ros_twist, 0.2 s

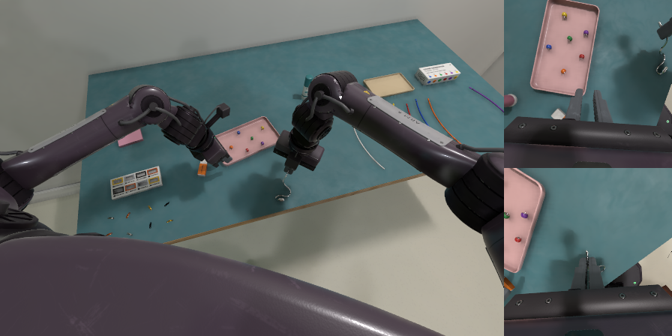R 499 36 866, 1 10 -99, -15 -98 -11, 3. L 479 220 874, 34 -26 -90, -62 -79 -1, 17. Camera 121 25 1474, 49 16 -86, 31 -95 0

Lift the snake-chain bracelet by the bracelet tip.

right_twist: {linear: {x: -0.011, y: -0.042, z: 0.222}, angular: {x: 0.63, y: -0.19, z: 0.21}}
right_gripper: {position: 0.000}
left_twist: {linear: {x: 0.122, y: -0.081, z: -0.002}, angular: {x: 0.06, y: 0.07, z: -0.08}}
left_gripper: {position: 0.017}
